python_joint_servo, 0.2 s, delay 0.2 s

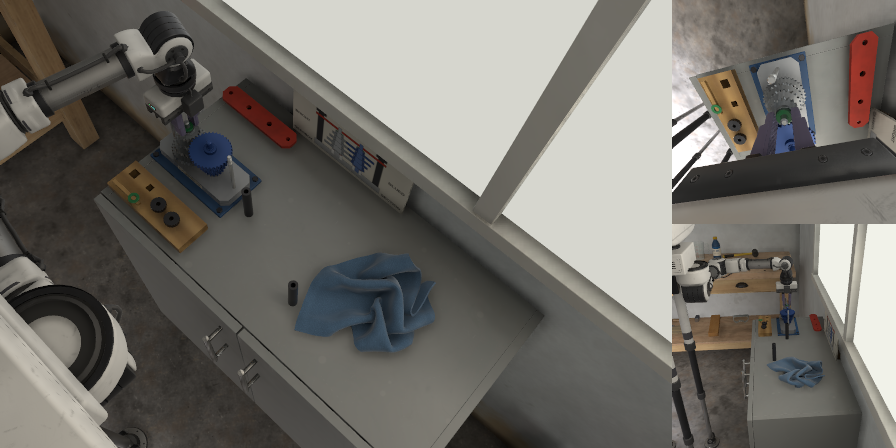R joints -89 87 86 104 -87 -94 75, 638 308 129, 0 2 -100, 100 2 0, 21. Torso joints 661. Base. Camera 292 -293 1081, 37 25 -90, 67 -73 7
arm.servo_j([-1.554, 1.524, 1.508, 1.807, -1.525, -1.647, 1.306])
arm.gripper.move(0.021)
torso.move(0.661)
base.move(0.000, 0.000, 0.000)

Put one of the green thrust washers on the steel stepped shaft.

arm.servo_j([-1.555, 1.517, 1.514, 1.807, -1.517, -1.641, 1.306])
arm.gripper.move(0.031)
